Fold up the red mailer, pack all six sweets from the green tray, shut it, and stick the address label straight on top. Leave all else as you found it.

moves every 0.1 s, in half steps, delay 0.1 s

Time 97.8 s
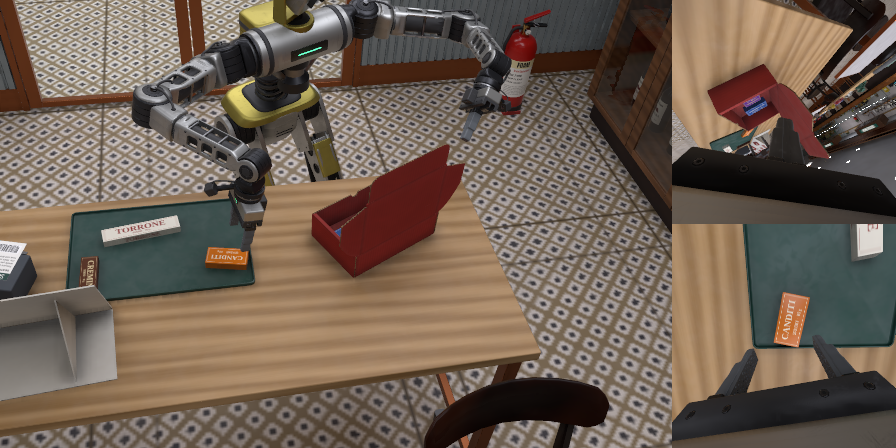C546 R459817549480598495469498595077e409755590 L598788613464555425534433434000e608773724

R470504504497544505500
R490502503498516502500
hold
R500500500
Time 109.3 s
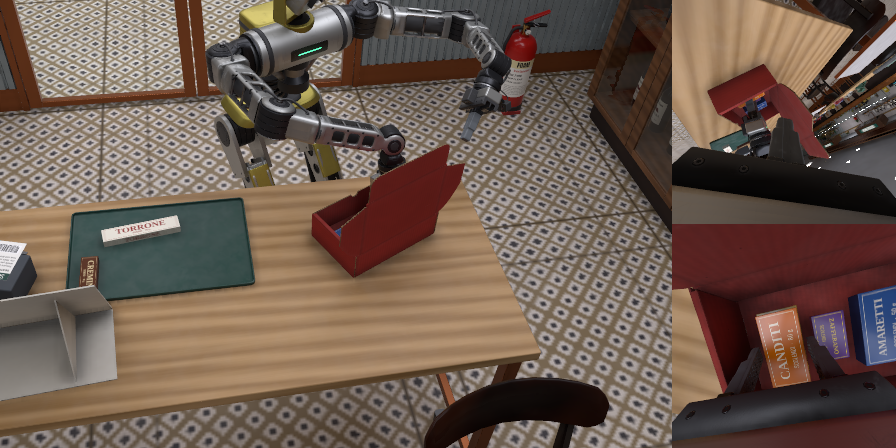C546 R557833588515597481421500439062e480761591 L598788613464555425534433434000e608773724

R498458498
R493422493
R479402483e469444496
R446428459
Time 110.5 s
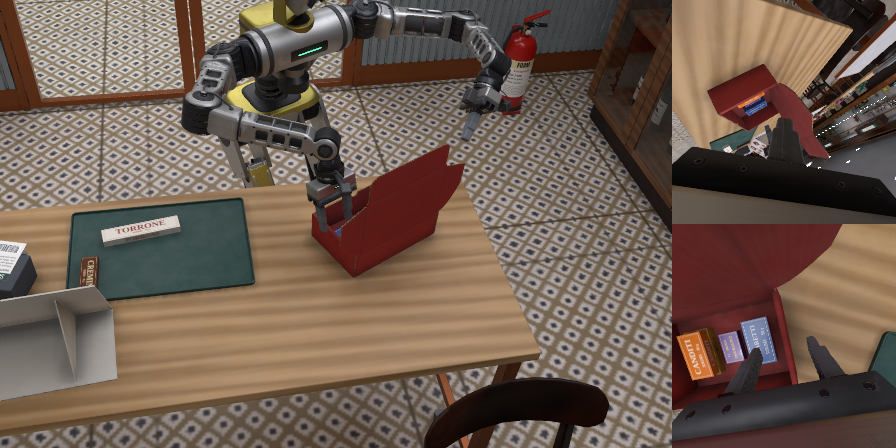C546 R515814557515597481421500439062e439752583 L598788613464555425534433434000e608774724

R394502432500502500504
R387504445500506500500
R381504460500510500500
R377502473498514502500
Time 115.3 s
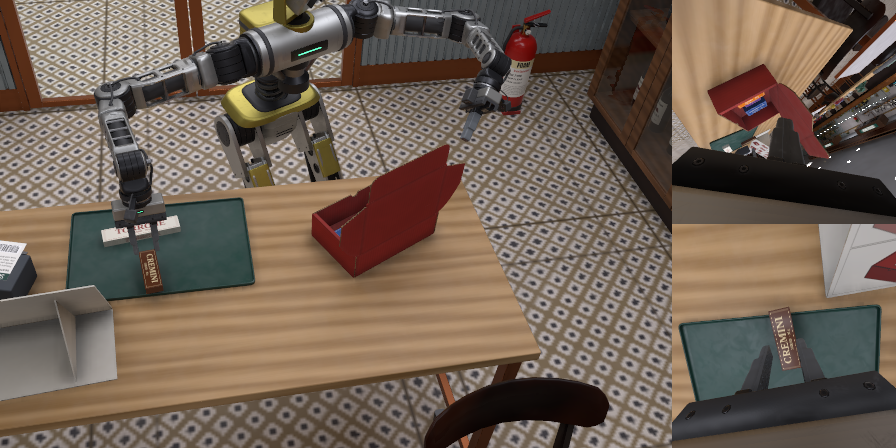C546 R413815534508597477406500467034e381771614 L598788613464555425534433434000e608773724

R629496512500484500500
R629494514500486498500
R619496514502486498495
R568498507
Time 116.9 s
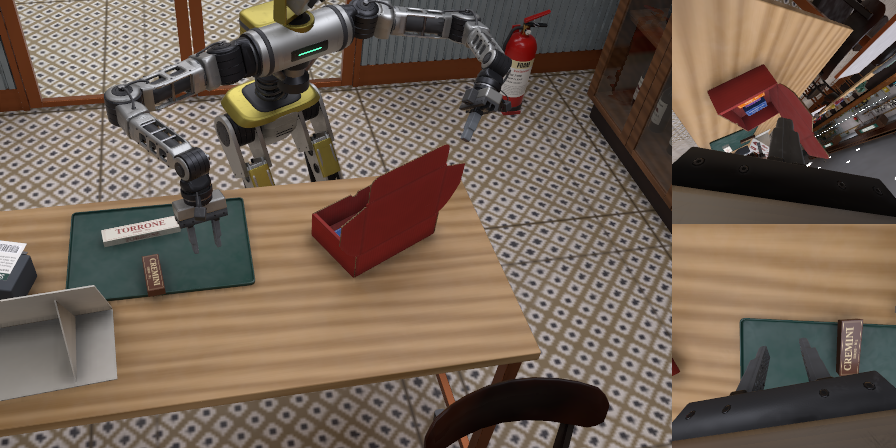C546 R441815537510597477410500457054e390765603 L598789613464555425534433434000e608773724

R410512492496512499500
R410514492496512499500
R410516492496512499500
R420528493496510499500
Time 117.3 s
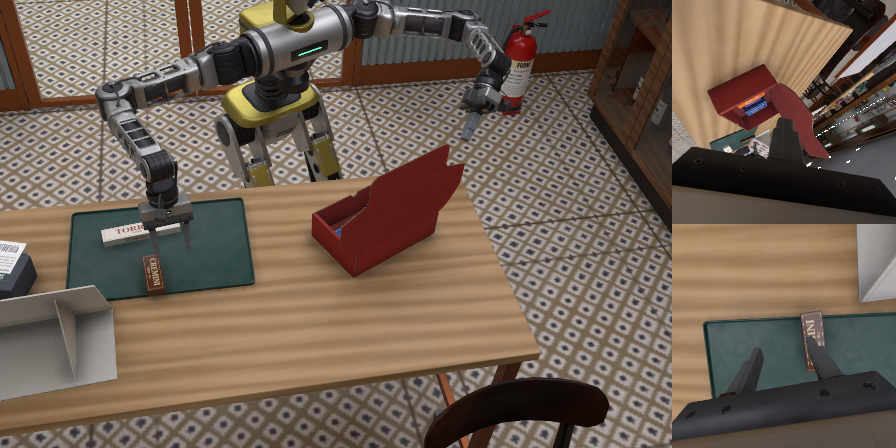C546 R421818535510596473406500465060e383770612 L598788613464555425534433434000e608773724

R435546495498508498500
R461568495498506500500
R484580498
R498566500500500500500
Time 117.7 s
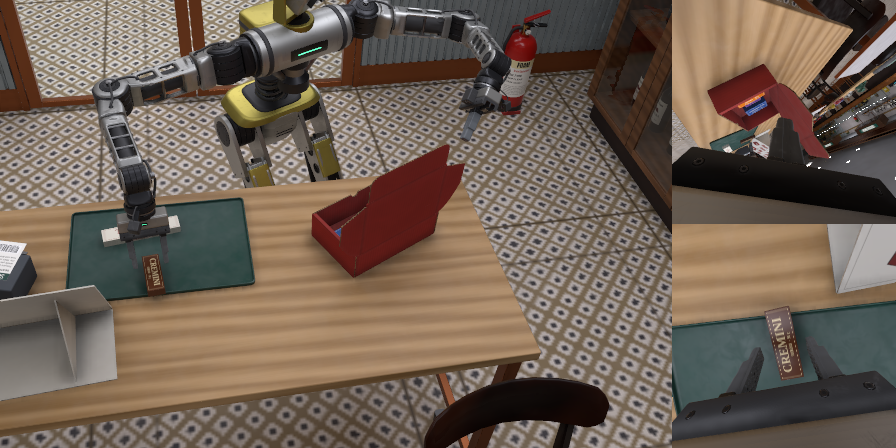C546 R410830534509595471405500470060e379771617 L598788613464555425534433434000e608773724

R500540500e505506495
R500520500
R500510500500500500493
hold
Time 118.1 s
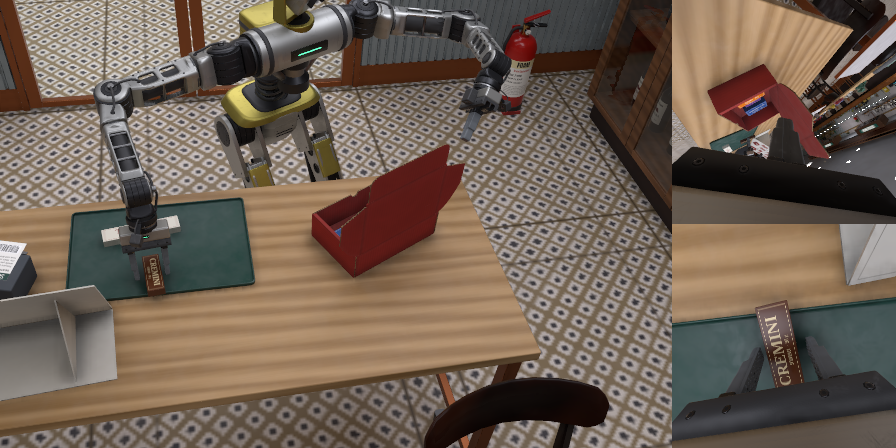C546 R410838534509595471405500470055e380772616 L598788613464555425534433434000e608773724

R502502500500500500493
hold
R500500500500500500493
hold
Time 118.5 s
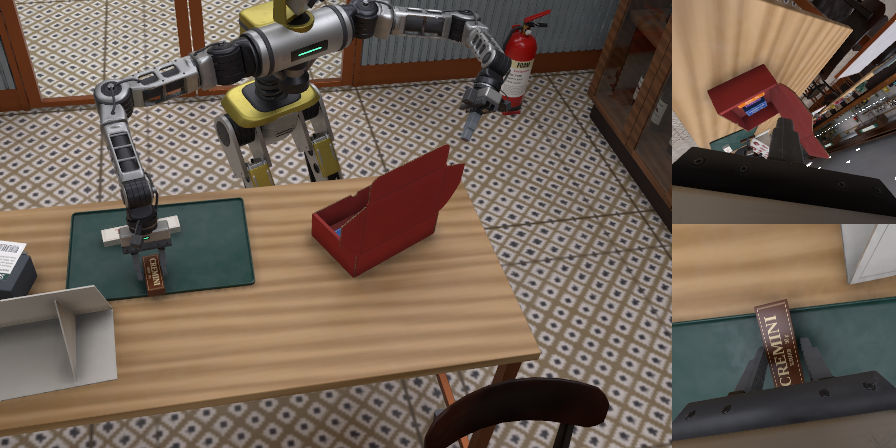C546 R410838534509595471405500470046e380772616 L598788613464555425534433434000e608773724

R500500500500500500493
hold
R500494500
R500454500502500502500
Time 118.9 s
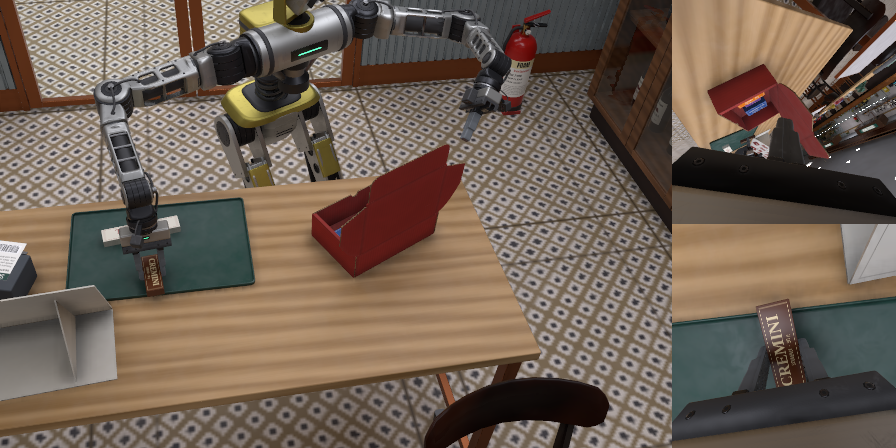C546 R410838534509595471405500470039e380772616 L598788613464555425534433434000e608773724

R506406501506500503500
R533396504508496503500
R565414505508492501500
R596446509504488501500
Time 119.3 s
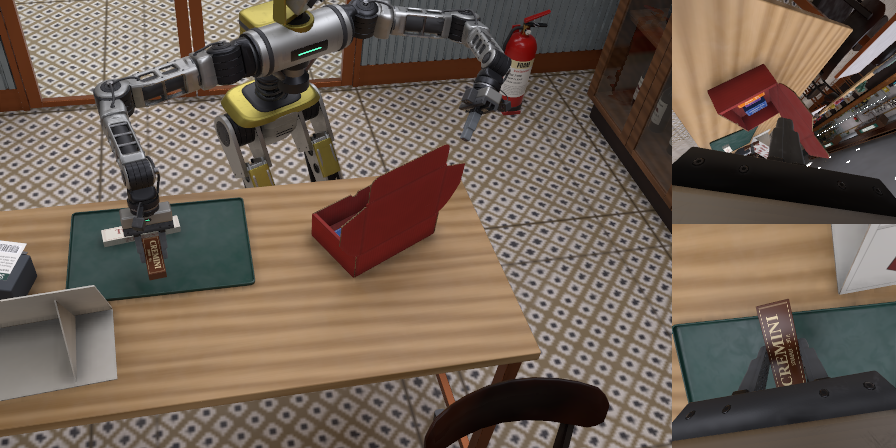C546 R414821535508597476405500468039e381771615 L598788613464555425534433434000e608773724

R615474510500486502500
R621490511500486500500
R623494511502484500500
R623494513500484500500
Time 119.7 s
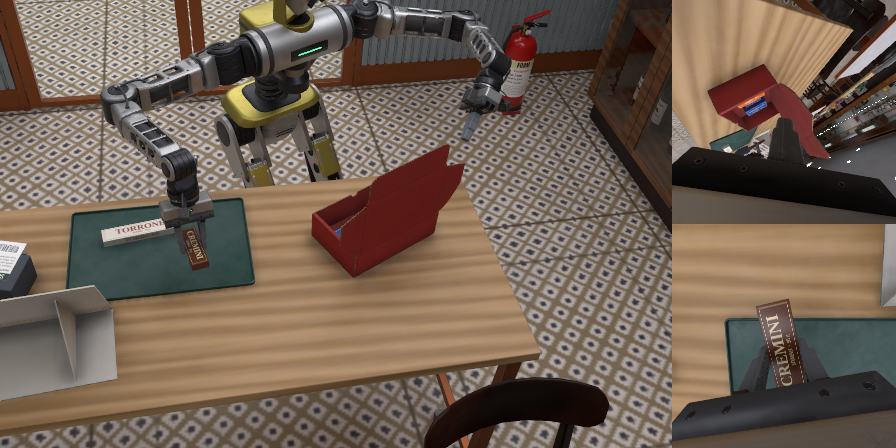C546 R439815537510597478409500459039e387767606 L598788613464555425534433434000e608773724

R623494513500484498500e558472452
R621492511500486498500
R621490511500486500500
R621496513500484500500
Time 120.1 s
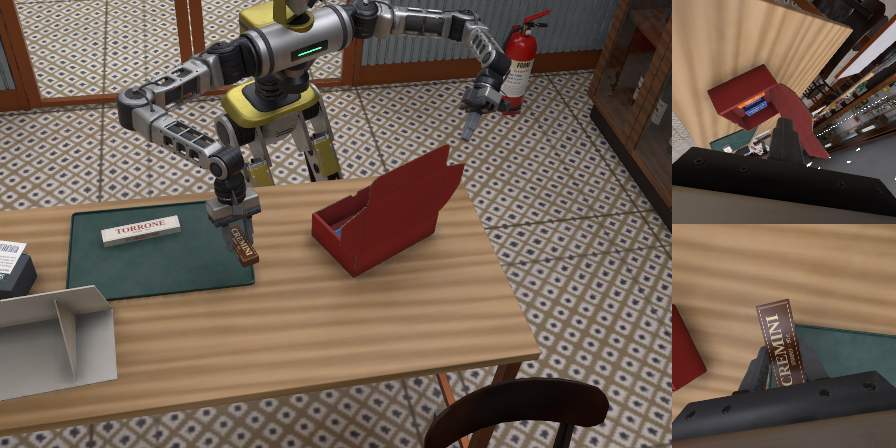C546 R465814539512597479414500449039e399762595 L598788613464555425534433434000e608773724

R621494515500484498500
R619496526500488498500e582480466
R614496537500490500500e583482472
R610498549e578486479
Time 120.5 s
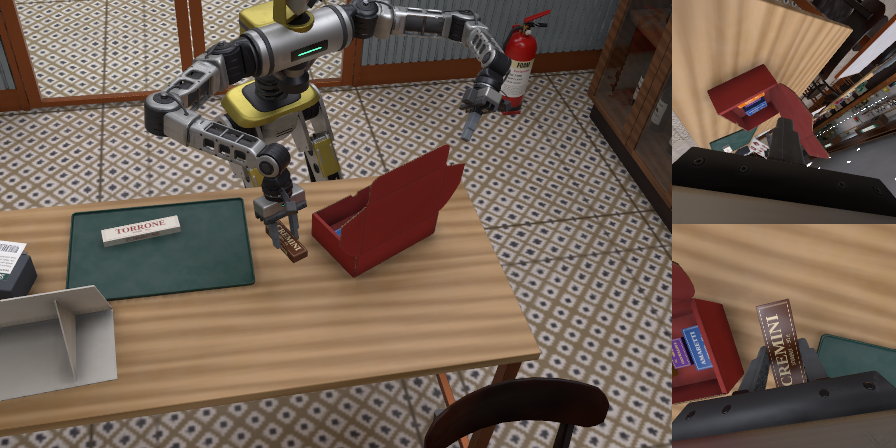C546 R492813543514597481420500440039e417757586 L598788613464555425534433434000e608773724

R603502560e573486486
R600504567
R600504569
R600506569
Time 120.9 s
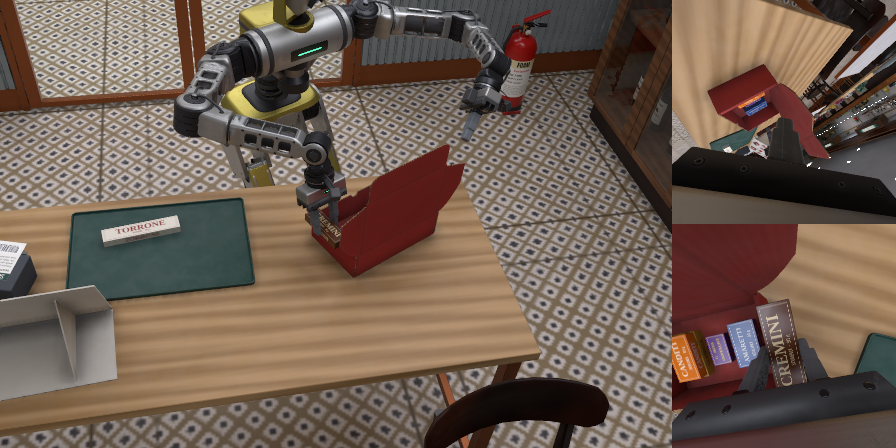C546 R515814557514597481421500439039e434754583 L598788613464555425534433434000e608774724

R594504566
R561502544
R521500517
R500500500500500498500
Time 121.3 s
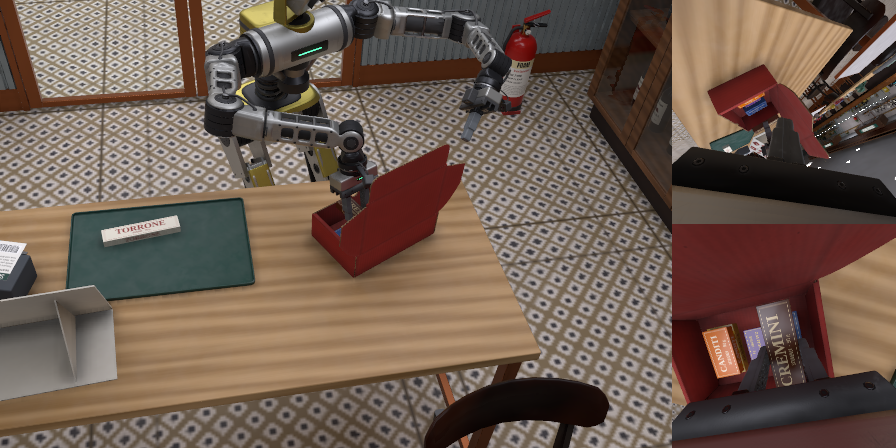C546 R531815568514597481421499439039e451754583 L598788613464555425534433434000e608773724

hold
R500502500
R500524500
R498552500
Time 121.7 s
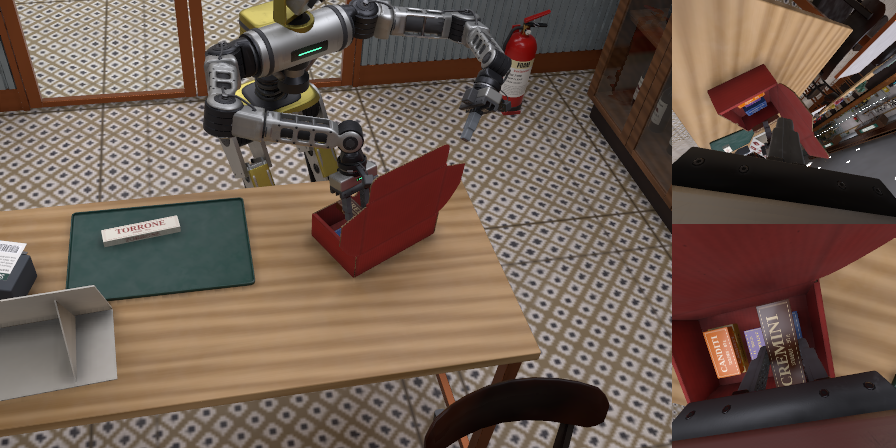C546 R531815568515597481421500439039e451754582 L598788613464555425534433434000e608773724

R500566500e506522497
R500564500
R500550500
R500532500
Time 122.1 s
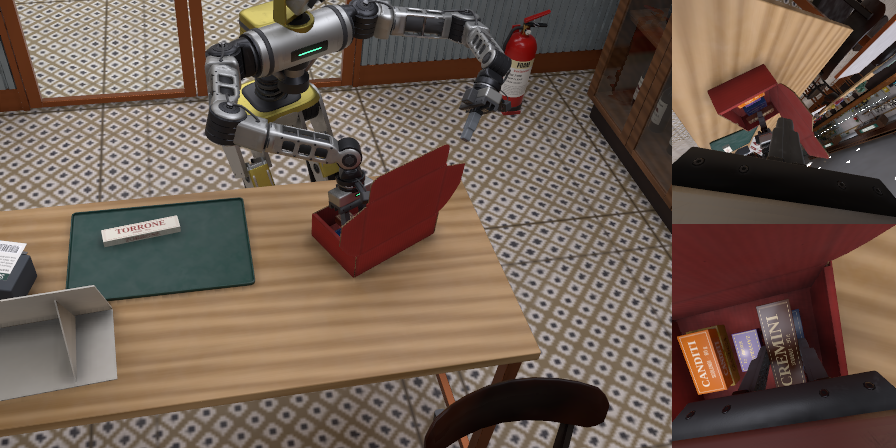C546 R531829568515597481421500439039e452759582 L598788613464555425534433434000e608774724

R500516500
R500506500500500500514
R500502500500500500511
hold
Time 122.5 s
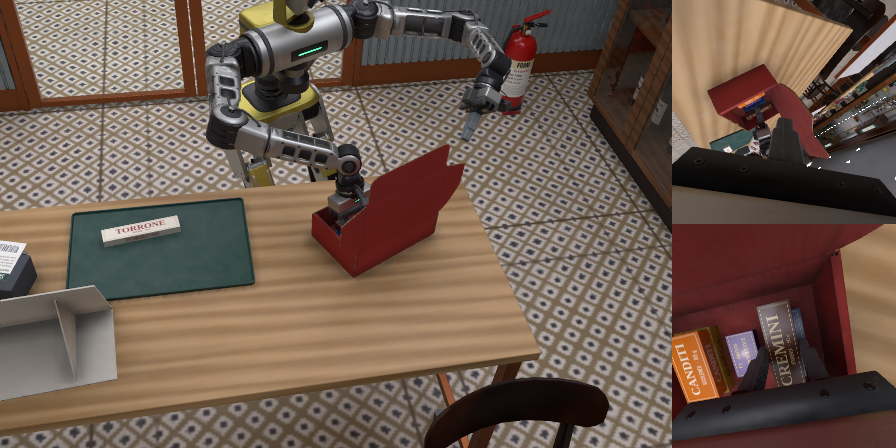C546 R531832568515597481421500439052e453761582 L598788613464555425534433434000e608773724

hold
R500498500
R500482500
R498460498
R491428493
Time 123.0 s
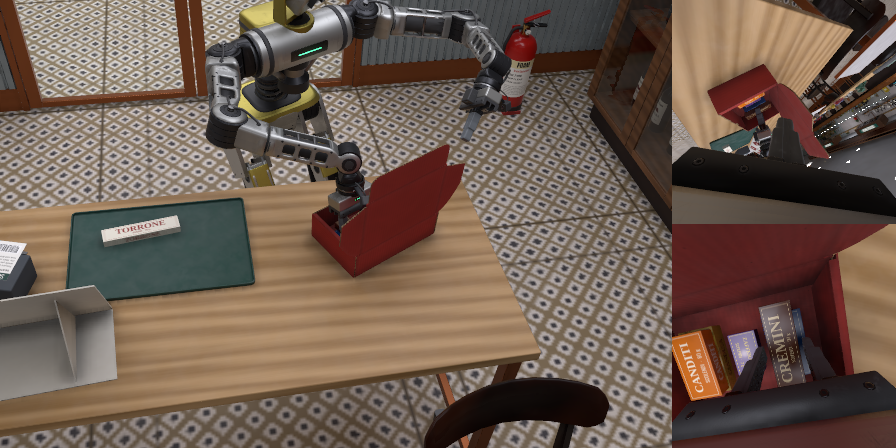C546 R531830568515597481421500439050e453760582 L598788613464555425534433434000e608774724

R480404485
R448424463
R417468439
R399494425e413504502
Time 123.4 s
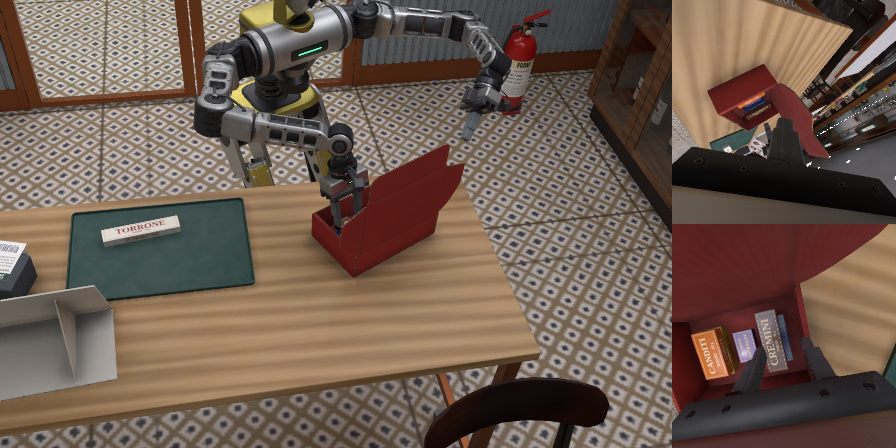C546 R523814562515597480421500439050e445754582 L598788614464555425534433434000e608773724

R395500426e412504508
R389502441500508500500
R381504458500520500518
R376504483500540500500
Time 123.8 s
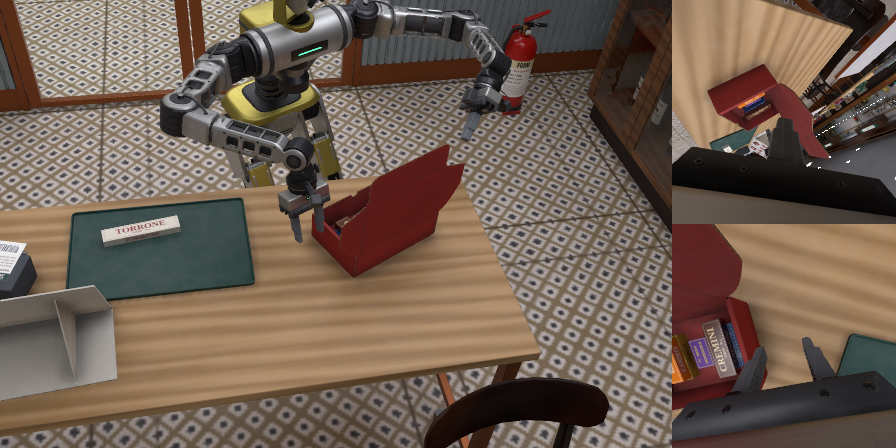C546 R499814548514597480418500442051e426756584 L598788613464555425534433434000e608773724

R374504507500560502500
R374504522500568502500
R373506528500568502500
R371508532500568500500
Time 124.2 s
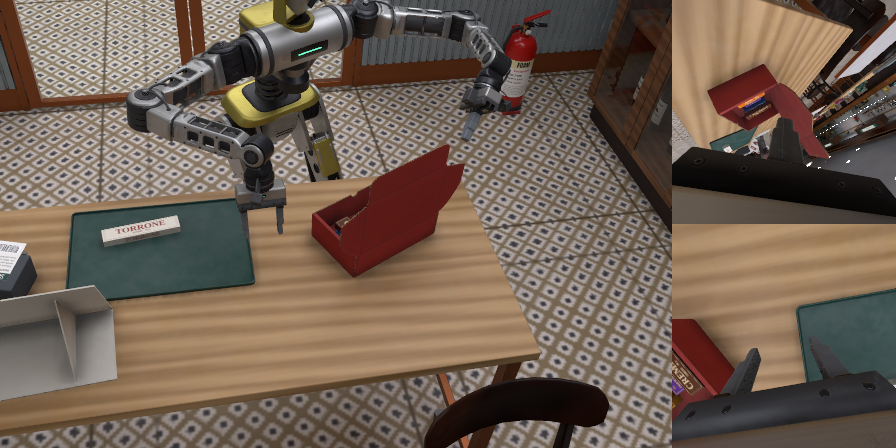C546 R471815550505597476402500482068e406759592 L598788613463555425534433434000e608773724

R371506532500570500500
R373506532500570502500
R373506532500568502500
R373506534500568502500
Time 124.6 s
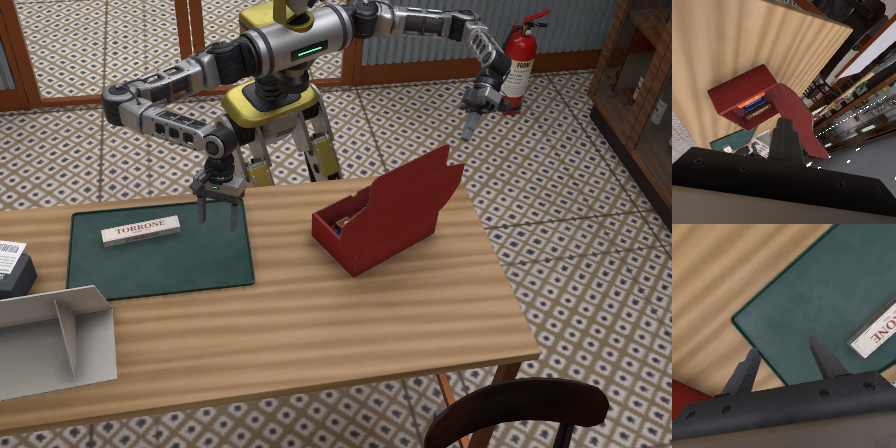C546 R444816557493597477405501532068e388766605 L598788613463555425534433434000e608773724

R372506536502570502500e452542575
R373504534502570500500e458542576
R373506534500568500500e466540577
R372506536500568502500e470514575
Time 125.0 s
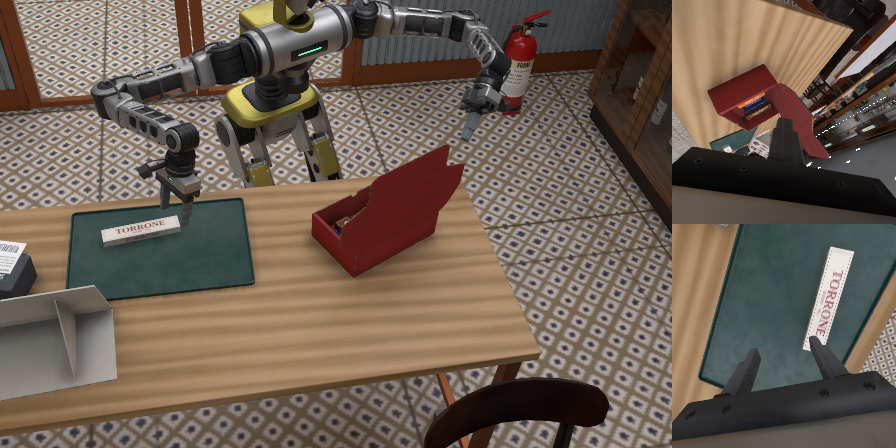C546 R416817565483597484433501575068e377775622 L598788613463555425534433434000e608773724

R380506535500566502500e473490570
R422502521500542502500e484484545
R471500506500516502500
hold
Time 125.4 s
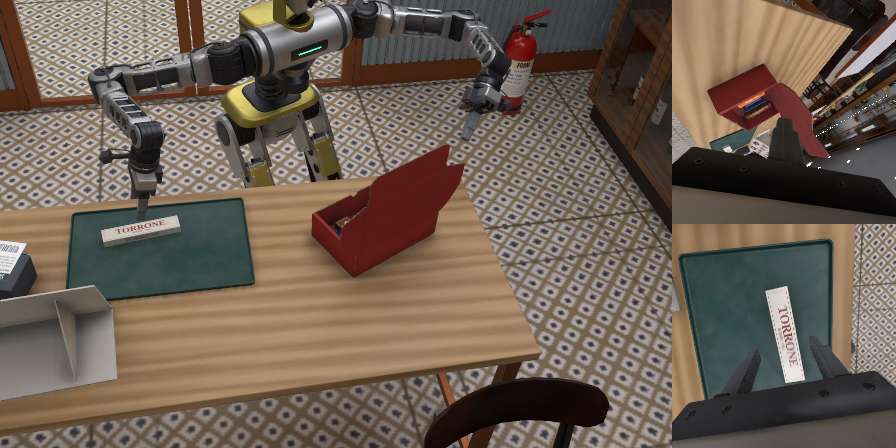C546 R396818571478597491466501594068e372776637 L598788613464555425534433434000e608773724

hold
R500532500500500500493
R500564500500502500500
R500576500
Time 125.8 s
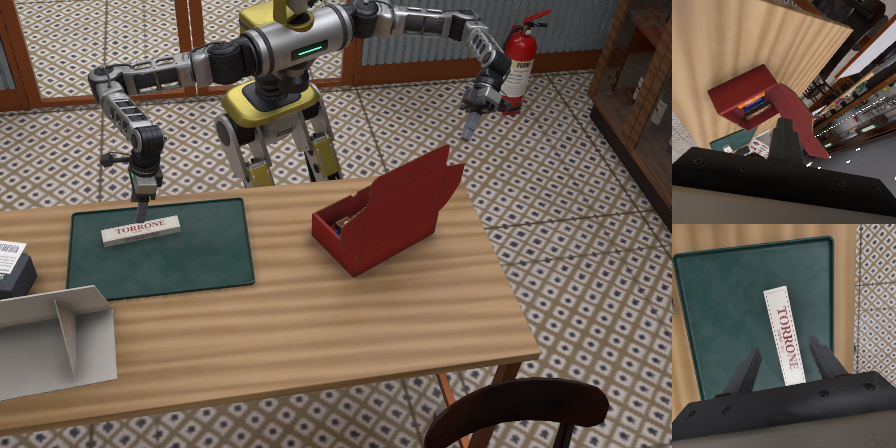C546 R396823571477597492466500594061e371775637 L598788613464555425534433434000e608773724

R500572498500500500497e501502496
R500556500
R500536500
R502518500
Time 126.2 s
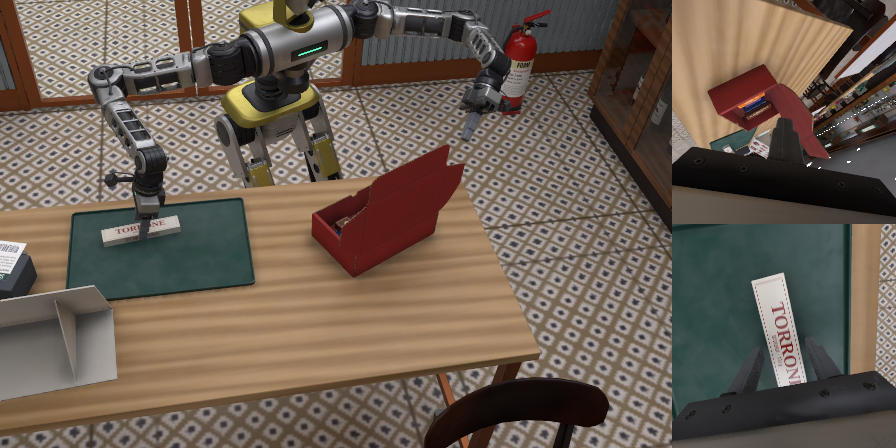C546 R396837571477597492467500594058e371775637 L598788613464555425534433434000e608773724

R502508500500500500493
R500504500
R498502500500500500493
hold
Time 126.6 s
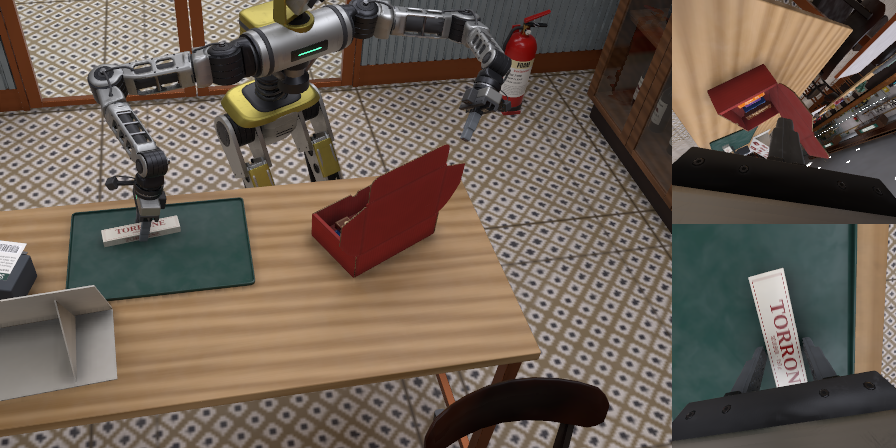C546 R396839571477597492467500594051e372775636 L598788613464555425534433434000e608773724

R500500500500500500493
hold
R500490500
R502444500
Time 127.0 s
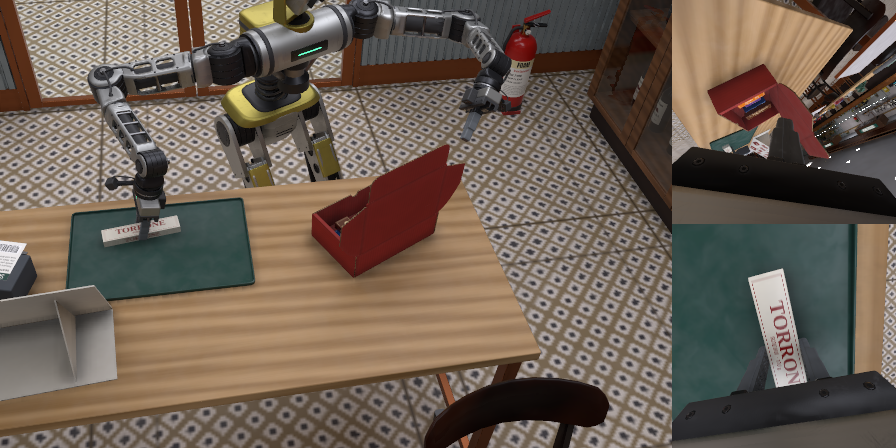C546 R396839571477597492467500594042e372775636 L598788613464555425534433434000e608773724

R510400497500500500493e500506500
R539396487500496500504
R573416472500492500500
R601450460500490500500
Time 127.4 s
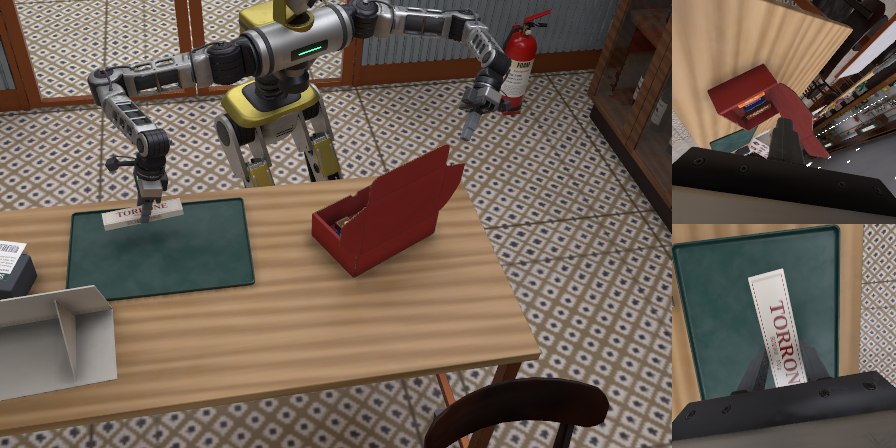C546 R401820569477597491465500594041e372775634 L598788613464555425534433434000e608773724

R615480454500488500500
R621494453500488500500
R623494453500488500500
R623492455500486498500
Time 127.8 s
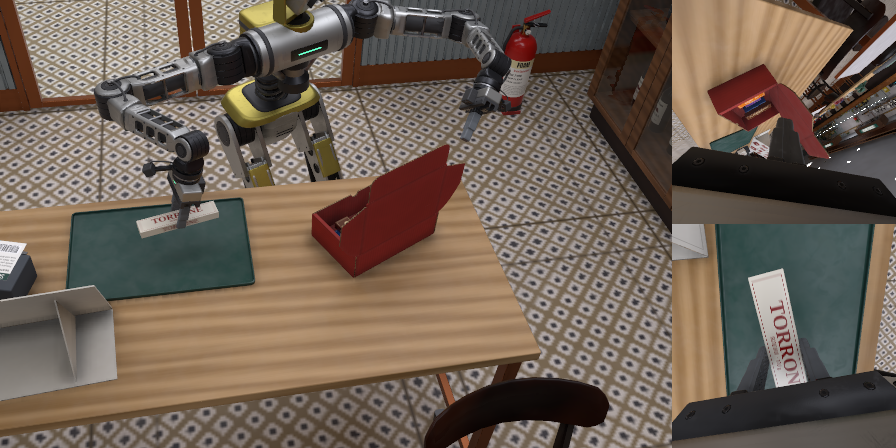C546 R426816559478597490457500590041e382769613 L598788613464555425534433434000e608773724

R621492453500486498500
R621492453498488500500e591476427
R621494453498488500500e600474434
R621492453498486498500e605478443
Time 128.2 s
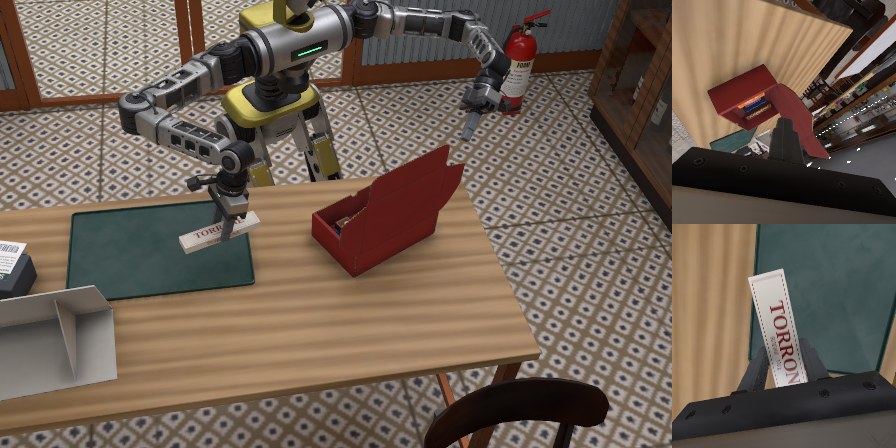C546 R453814548479597488449499586041e400764595 L598788613464555425534433434000e608773724

R621492457500486498500e609486453
R625494468500486500500e614490462
R625496485498488500500e613490472
R621498513498492498500
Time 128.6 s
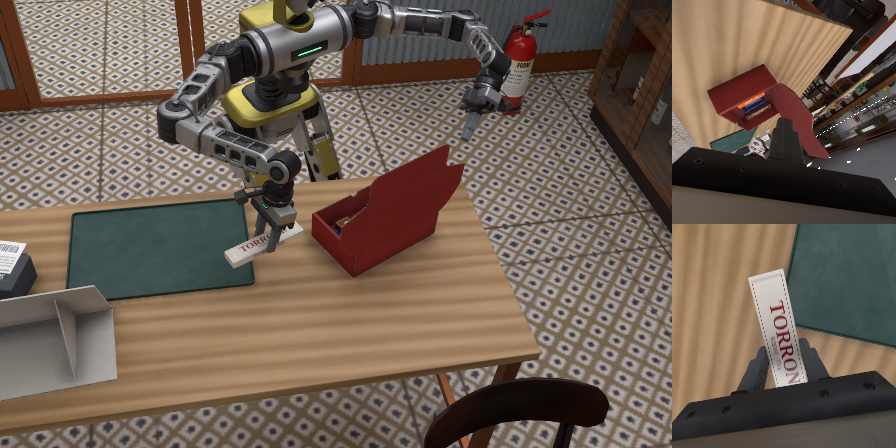C546 R479813540480597486441499580041e424760584 L598788613464555425534433434000e608773724

R617498540
R610500561
R605502574500500500500
R604502578
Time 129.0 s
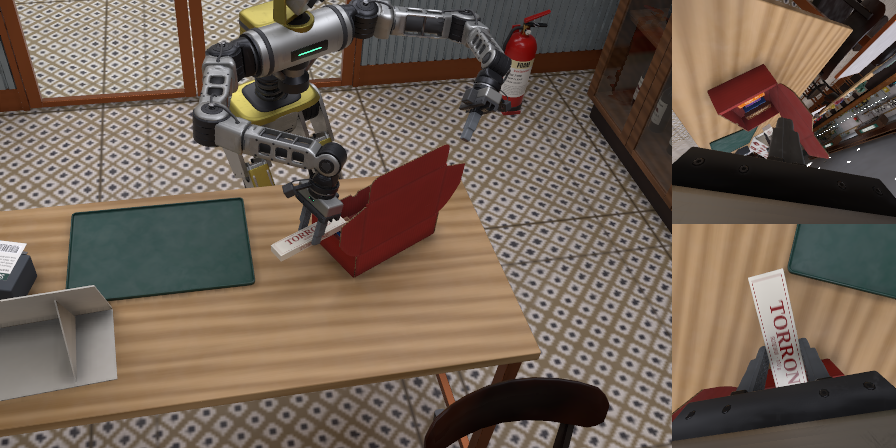C546 R504813550481597485439500579041e444759581 L598788613464555425534433434000e608773724

R604502576
R604504576
R604504576
R604502578
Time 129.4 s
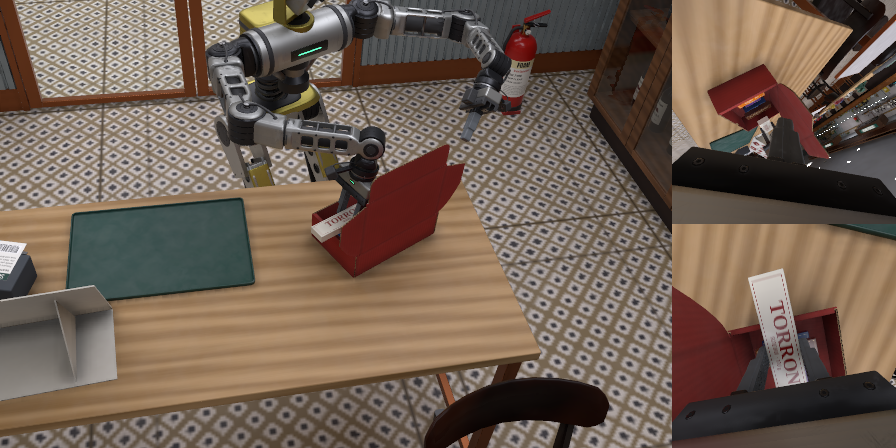C546 R527814566481597485439500579041e464760584 L598788613464555425534433434000e608773724

R595502574
R559502544
R520500513
hold
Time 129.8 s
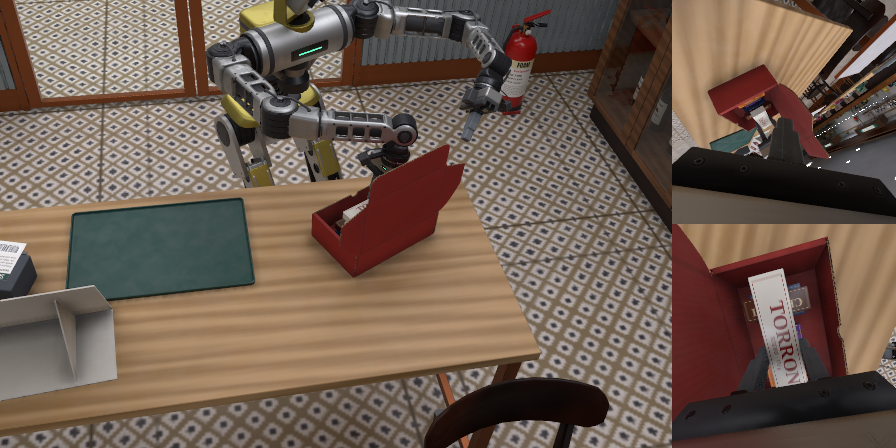C546 R544815578481597485439500579041e482761592 L598788614464555425534433434000e608773724

hold
R500534500
R500566500
R498560500
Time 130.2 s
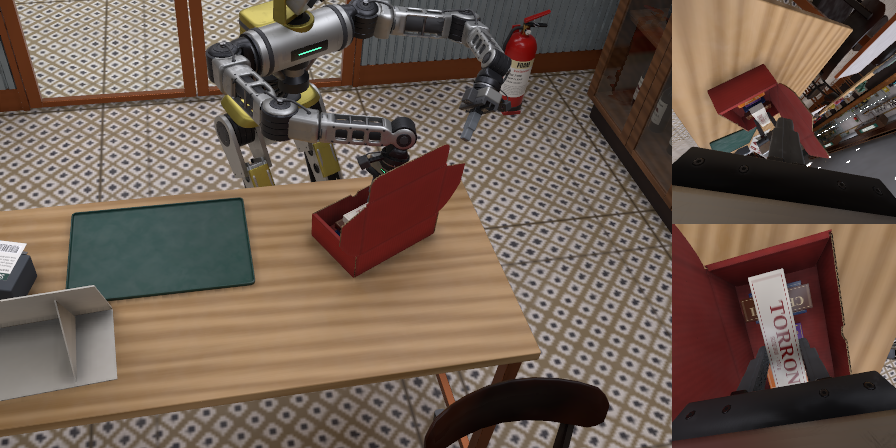C546 R544820578481597485439500579041e482762592 L598788613464555425534433434000e608773724

R500532500
R500514500
R500508500500500500515
R500502498500500500511
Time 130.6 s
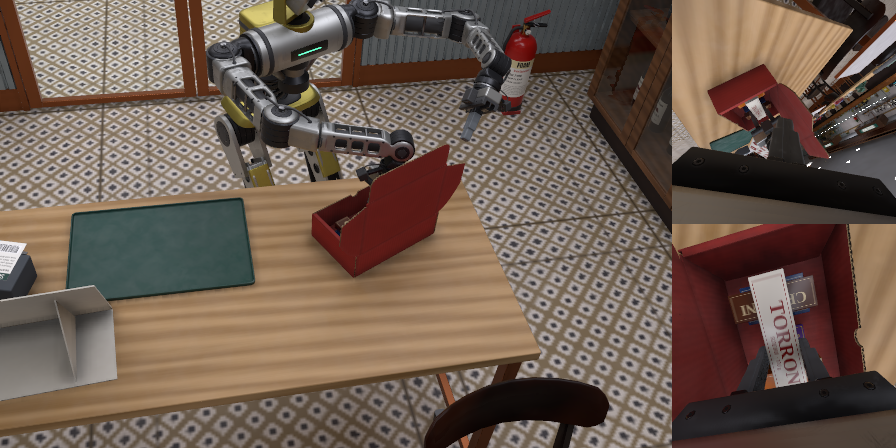C546 R543827578481597485439500579042e482767592 L598788613464555425534433434000e608773724

hold
hold
R500496500
R500480500
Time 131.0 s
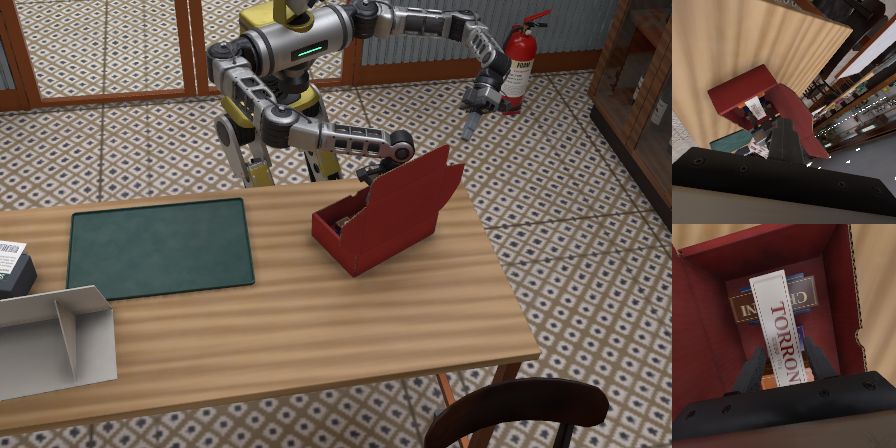C546 R543827578481597485439500579052e482767592 L598788613464555425534433434000e608773724

R498460500
R485434492503500494500
R465420479508498487500e437458470
R440434462515496476500e393472456
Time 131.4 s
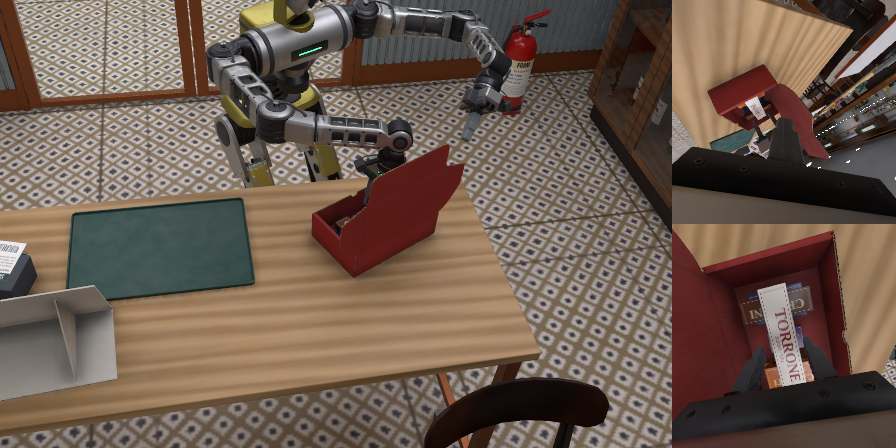C546 R541816577484598487439501579052e480763590 L598788613464555425534433434000e608773724

R421458452520494467540e366492454
R412470446523494462540
R411468444523496462540
R416460445523496462512
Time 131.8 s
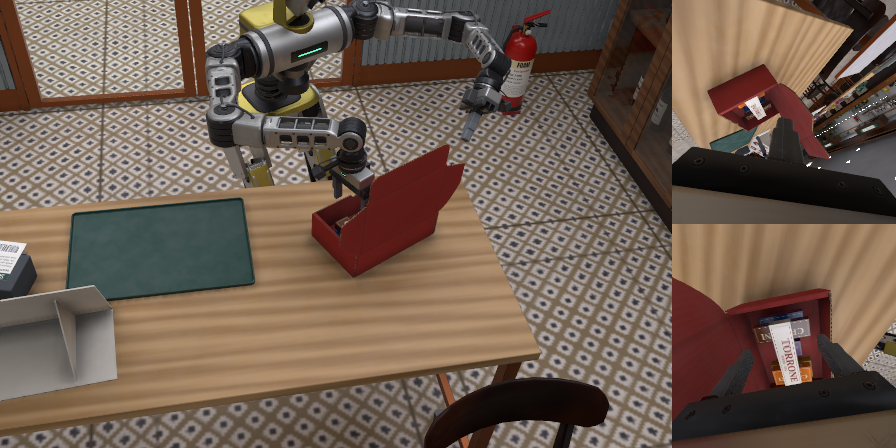C546 R524806566510600501436506577098e453760582 L598788613464555425534433434000e608774724

R422450444523494460500
R436432444523494460500
R450416446524494458500
R465402450526494456500
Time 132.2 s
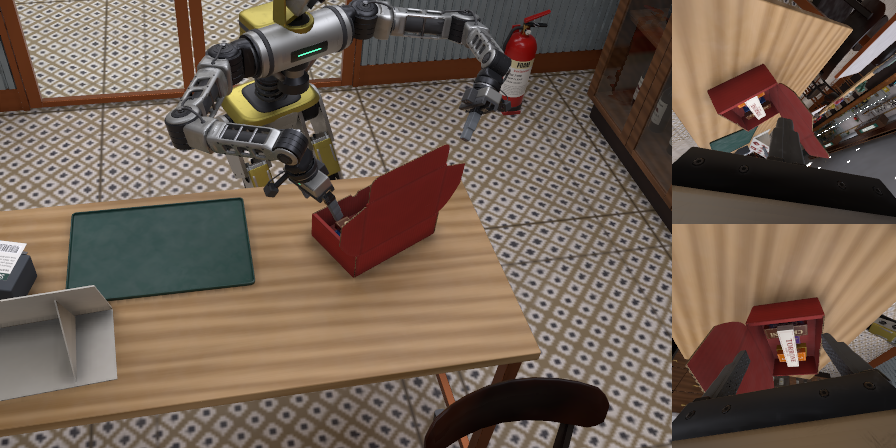C546 R508793555538591518436512576100e430763582 L598788613464555425534433434000e608774724

R480398454526494454500
R524406470527492450500
R573420490531492447500
R606442507530492451500
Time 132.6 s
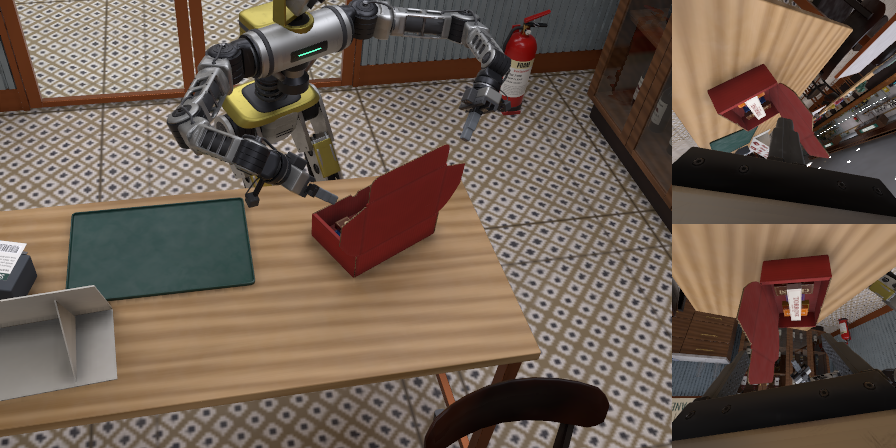C546 R509772546566565537438520575100e432762582 L598788613464555425534433434000e608774724

R611462517525494460500
R573482514515498476500
R527496504
hold
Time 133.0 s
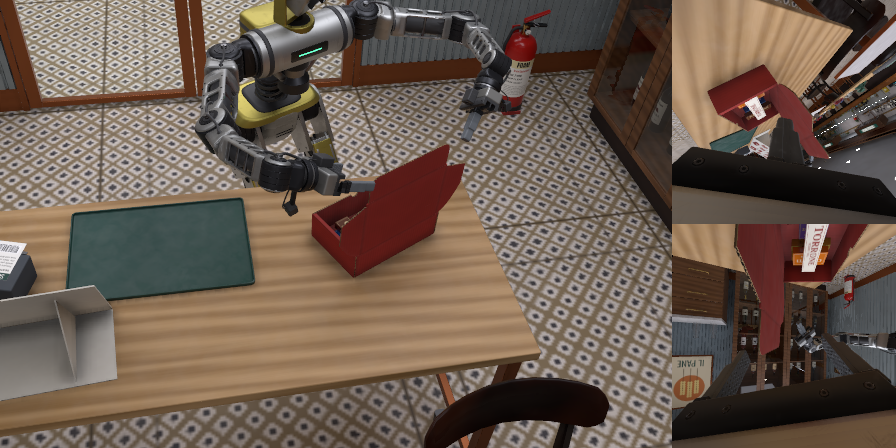C546 R527765549578541548440524577100e447764581 L598789613464555425534433434000e608774724

hold
hold
hold
R520512511
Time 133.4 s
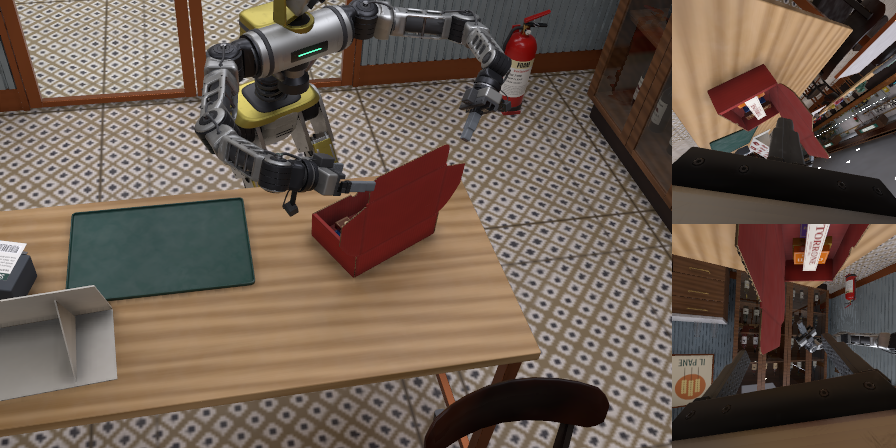C546 R527765548578541547441524577100e448764581 L598788613464555425534433434000e608774724

R540522525
R551528531
R549526532500500500460
R524520527500500500460
